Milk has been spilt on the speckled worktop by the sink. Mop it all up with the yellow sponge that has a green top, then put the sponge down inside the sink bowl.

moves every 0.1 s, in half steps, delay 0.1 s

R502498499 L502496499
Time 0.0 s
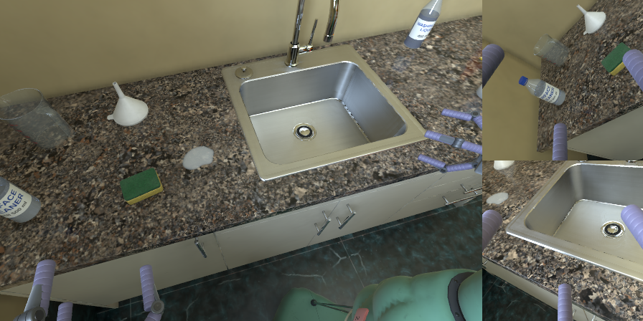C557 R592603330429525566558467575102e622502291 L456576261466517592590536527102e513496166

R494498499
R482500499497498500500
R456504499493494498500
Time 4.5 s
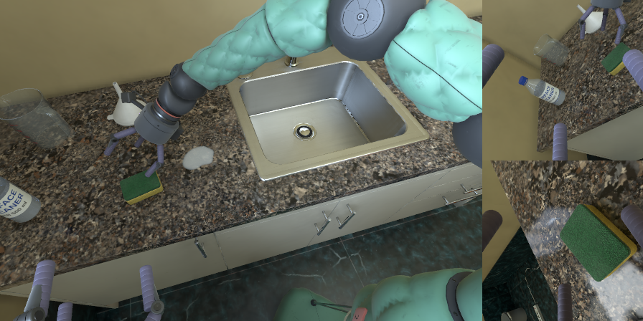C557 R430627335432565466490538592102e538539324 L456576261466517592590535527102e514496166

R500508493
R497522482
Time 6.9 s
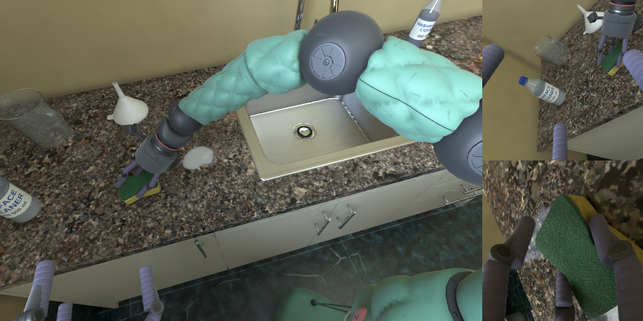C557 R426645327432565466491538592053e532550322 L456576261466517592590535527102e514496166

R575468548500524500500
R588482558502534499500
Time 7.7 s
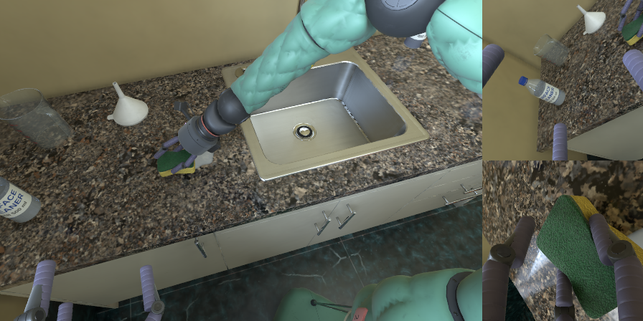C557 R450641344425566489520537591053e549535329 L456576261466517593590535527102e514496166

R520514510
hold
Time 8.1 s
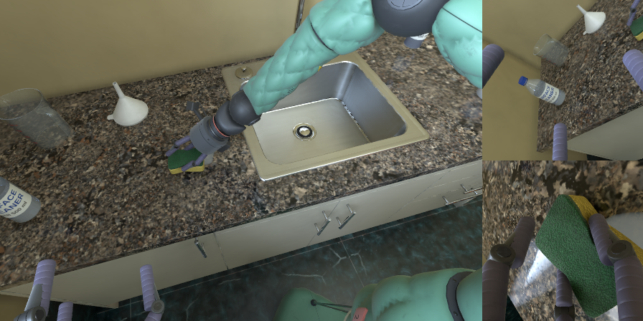C557 R455644347425566492523537590053e552536330 L456576261466517592590535527102e514496166

hold
hold
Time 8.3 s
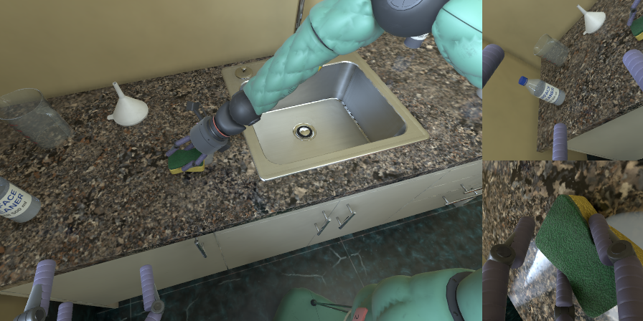C557 R455644347425566492523537590053e552536330 L456576261466517592590535527102e514496166

hold
hold
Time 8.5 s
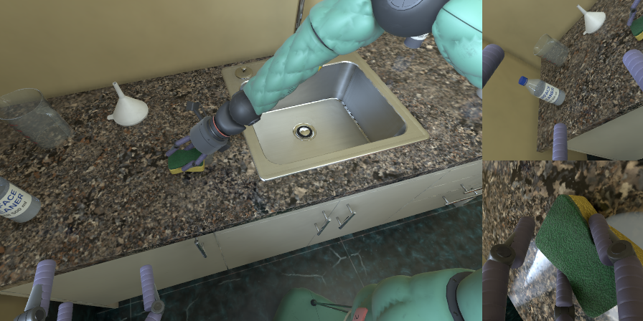C557 R455644347425566492523537590053e552536330 L456576261466517592590535527102e514496166

R500496497
hold
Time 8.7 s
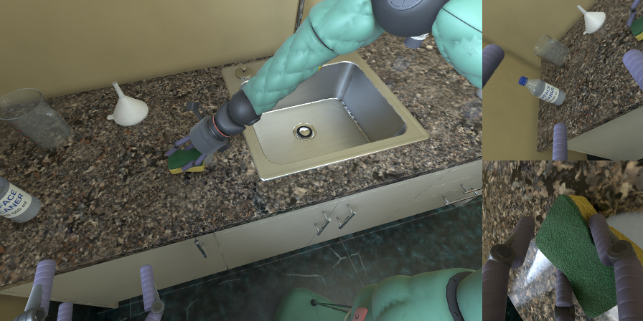C557 R455644347425566492523537590053e552536330 L456576261466517592590535527102e514496166

hold
R505506496499500498500
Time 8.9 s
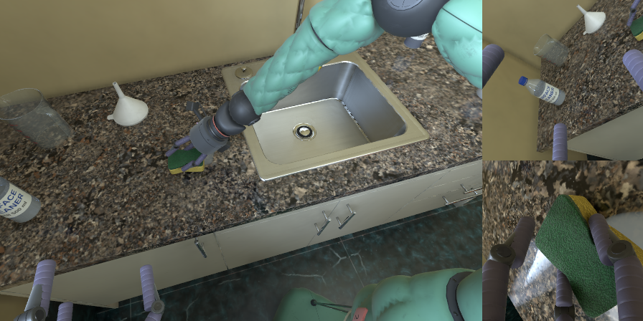C557 R455644347425566492523537590053e551536330 L456576261466517592590535527102e514496166

R510512497
R528514501
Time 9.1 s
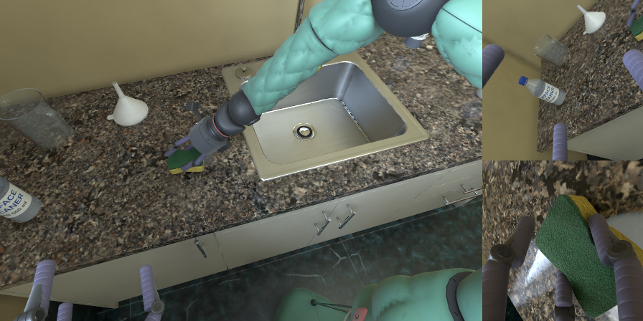C557 R455644347425566492523537590053e551536330 L456576261466517592590535527102e514496166

R548506503
R568502506
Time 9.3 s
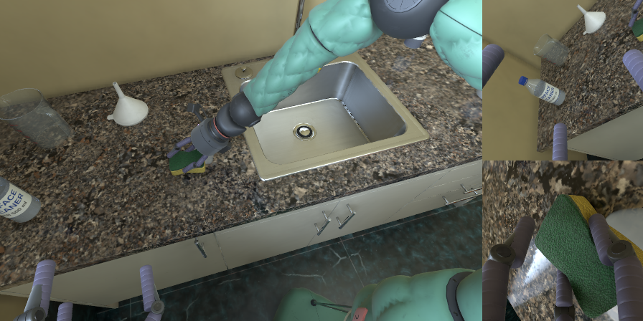C557 R456646347426566491523537590053e552537331 L456576261466517592590535527102e514496166

R575502508
R565500518
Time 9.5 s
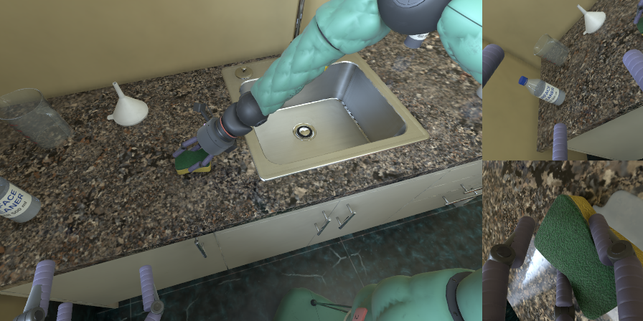C557 R461646347426566491523537590053e555536332 L456576261466517593590535527102e514496166

R547500525
R514500527
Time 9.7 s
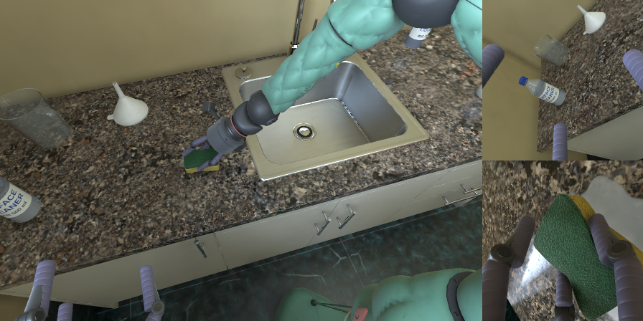C557 R466646349426566491523537590053e558534333 L456576261466517593590535527102e514496166

R481500522
R453500511
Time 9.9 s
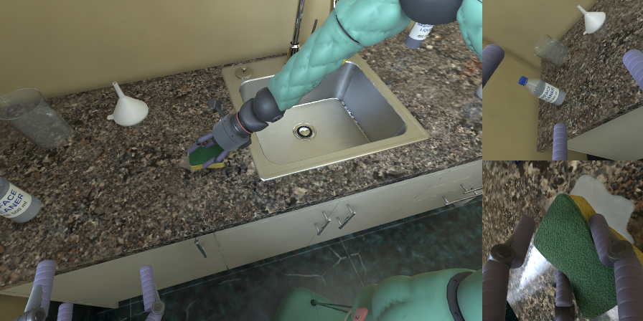C557 R469646351426566491523537590053e560534334 L456576261466517592590535527102e514496166

R436498502
R430498498
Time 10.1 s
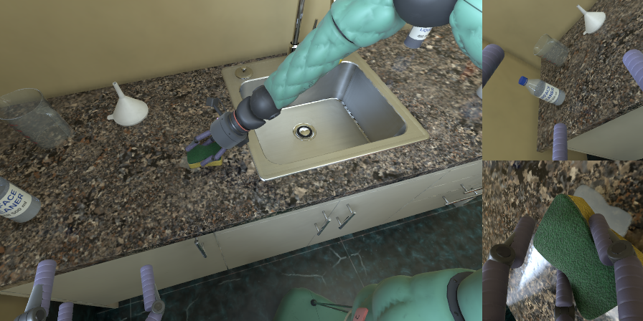C557 R466646353426566491523537590054e558536334 L456576261466517592590535527102e514496166

R436498502
R461498515
